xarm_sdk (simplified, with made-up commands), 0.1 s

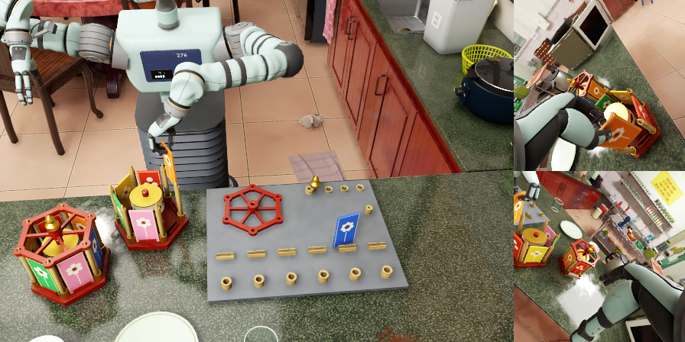R 387 -340 354, 0 0 -100, 100 0 0, 81, tips 13 -10 103, 18 89 104, 3 90 105. L 530 1 250, -5 9 -99, -42 90 10, 2, tips 13 -31 103, 18 -46 102, 3 -45 102. Base. Camera 1476 159 1036, -73 6 -68, 8 100 0
right.set_servo_cartesian([386.9, -340.4, 353.6, -179.9, 0.1, 90.1])
right.set_gripper_position(850)
right.move_thumb(12.6, -10.3, 103.3)
right.move_index(17.8, 89.0, 104.3)
right.move_middle(3.4, 89.6, 105.3)
left.set_servo_cartesian([530.1, 0.5, 250.5, 174.1, -0.5, -154.9])
left.set_gripper_position(19)
left.move_thumb(13.3, -31.0, 103.5)
left.move_index(18.3, -45.6, 102.2)
left.move_middle(3.5, -45.2, 102.3)
base.move(0.0, 0.0, 0.0)

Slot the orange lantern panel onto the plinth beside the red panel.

right.set_servo_cartesian([386.6, -340.2, 353.8, -180.0, 0.1, 90.1])
left.set_servo_cartesian([531.3, -2.4, 214.9, 174.1, -0.4, -154.9])
left.set_gripper_position(0)
left.move_thumb(13.7, -34.2, 102.3)
left.move_index(17.9, -43.4, 101.6)
left.move_middle(3.7, -44.1, 101.8)
base.move(-0.1, 0.0, 0.0)
